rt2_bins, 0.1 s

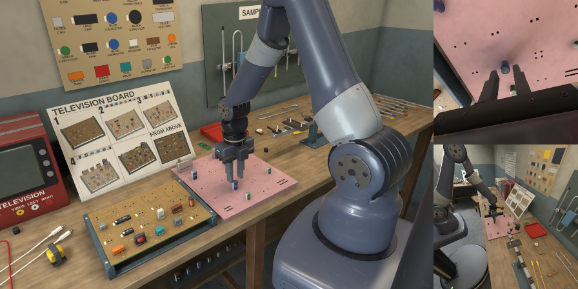R 421 -74 48, 0 0 -100, -28 -96 0, 28. Base. Camera -31 540 564, 57 -67 -47, -78 -63 -4

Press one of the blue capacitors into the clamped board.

0 128 128 128 128 128 128 191 128 128 128
